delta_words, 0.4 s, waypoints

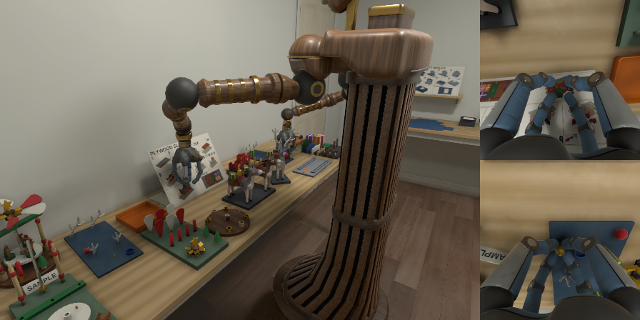R 306 678 1881, 0 100 0, -99 0 -13, 18, tips 0 -18 179, 18 0 179, 0 20 178, -19 0 179. L -266 599 1297, 1 100 0, 4 0 -100, 34, tips 0 27 178, 27 0 179, 0 -26 178, -26 0 179. Base. Camera 711, -1 35 93, 100 2 0

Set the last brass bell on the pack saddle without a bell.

R left 1 up 36 tipaway 0 close 15t500506497i492500496m500493496r507500496 L right 0 tipaway 0 open 1t500499501i501500500m500499500r500500500 B500501500
